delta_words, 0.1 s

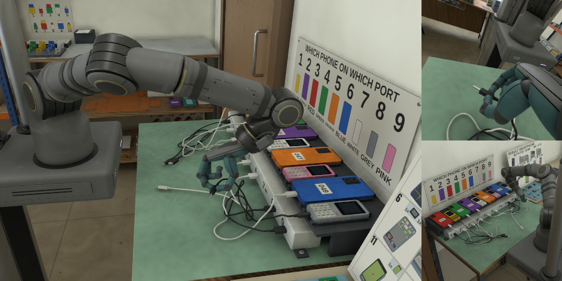R 12 415 570, -14 93 -35, -93 0 36, 0, tips 15 29 91, 16 45 92, 6 38 53. Base. Camera 502, 1 46 89, 100 -1 0

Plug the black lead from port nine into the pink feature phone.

R right 4 up 2 away 2 ccw 12 open 1t501513493i503488493m500500501 B500500500
